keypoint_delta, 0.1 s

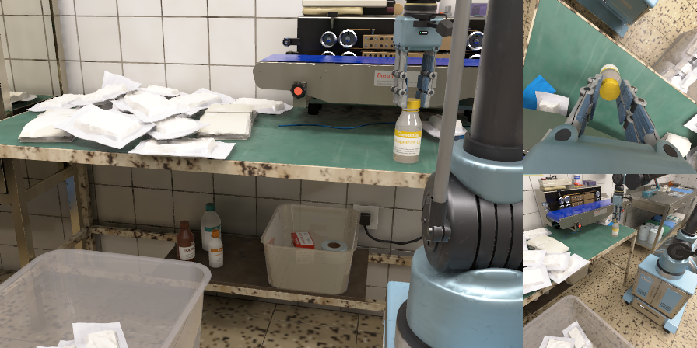R 312 209 1098, -1 100 -1, -99 -1 -13, 35. Camera 828, 0 33 94, 100 0 0

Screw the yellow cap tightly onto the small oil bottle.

R500508501489500478513501522
